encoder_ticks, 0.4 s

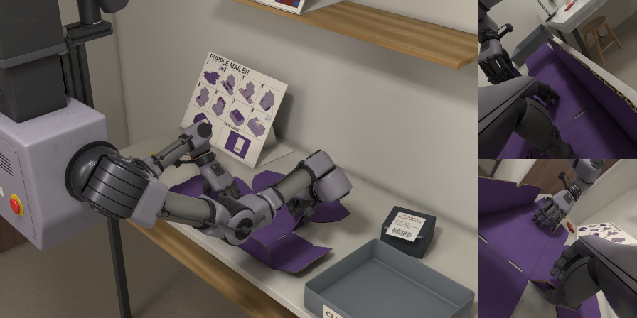R joints 48 1 52 48 -87 -91, 659 -142 817, 21 17 -96, 1 98 18, 22, tips 15 24 125, 22 61 125, 5 61 125, -12 60 122, -31 63 109. L joints 33 -8 71 32 -100 -79, 559 95 775, 1 -3 -100, 0 100 -3, 94, tips 15 8 124, 25 -101 125, 5 -102 125, -16 -101 122, -39 -97 106. Torso joints 559. Base. Camera -499 -1139 1872, 59 64 -50, 73 -69 -2
2590,2065,2640,2597,1055,1017,22,15,24,125,22,61,125,5,61,125,-12,60,122,-31,63,109,2429,1955,2861,2413,914,1149,94,15,8,124,25,-101,125,5,-102,125,-16,-101,122,-39,-97,106,559,0,0,2048

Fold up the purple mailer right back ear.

2621,2023,2618,2483,1032,1045,0,20,66,107,20,41,117,5,52,121,-12,56,122,-30,57,109,2427,1954,2842,2406,925,1139,79,11,3,125,25,-100,125,5,-101,127,-15,-101,122,-39,-98,105,558,0,0,2048
